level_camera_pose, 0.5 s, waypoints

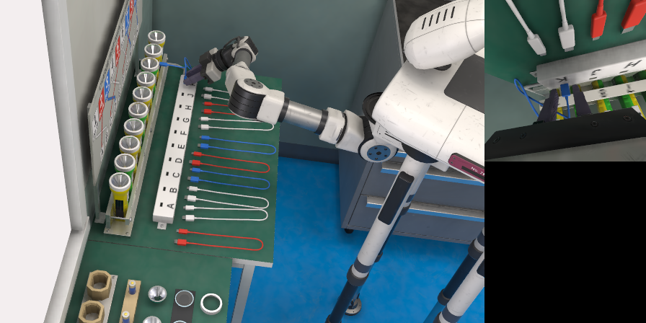R -2 1450 1613, -74 67 6, -8 0 -100, 28. Base. Camera 2285, 9 75 66, 99 -12 0
R499862653426567506492500400028 B500500500

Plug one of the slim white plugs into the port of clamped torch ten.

R504858653426567506490497401028
